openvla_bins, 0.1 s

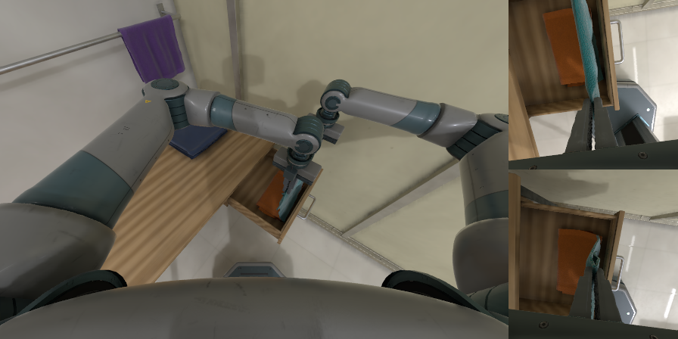R 231 -61 697, -1 58 82, 81 48 -33, 6. L 120 69 607, -1 58 82, 82 48 -33, 5. Base. Head 0 54. Camera 1482, 0 -58 -82

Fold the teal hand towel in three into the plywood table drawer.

123 126 131 129 127 129 8 124 127 132 130 128 128 9 128 128 128 128 128
